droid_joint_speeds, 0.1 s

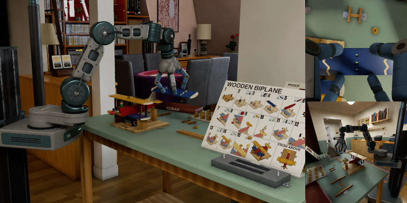R joints 13 -44 20 79 -24 65 128, 584 268 203, 12 27 -95, 29 -93 -23, 71, tips 0 -45 157, 46 0 157, 0 46 157, -46 0 157. Torso joints 556. Base. Camera 850 -1364 470, -21 96 -20, 98 22 0

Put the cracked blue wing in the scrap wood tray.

[-0.25, -0.10, 0.05, -0.02, 0.14, -0.40, 0.06, 0.65, 0.000, 0.000, 0.000, 0.000, 0.000, 0.000, 0.000, 0.000, 0.000, 0.000, 0.000, 0.000, 0.000, 0.000, 0.000, 0.00]
